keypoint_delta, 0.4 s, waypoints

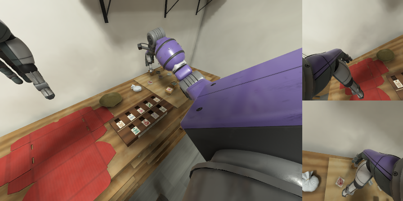R -13 303 650, 0 100 0, -22 0 98, 92, tips 15 -8 124, 23 97 126, 6 102 125, -10 40 66. L -257 131 195, 0 100 0, 79 0 -61, 96, tips 15 12 123, 21 -106 124, 4 -106 125, -13 -107 122. Base. Head -52 43. Camera 1240, 0 68 73, 100 0 0

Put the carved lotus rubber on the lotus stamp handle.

R500574500492501535508501466t500519501i501485500m500480500r500499501 L500500500
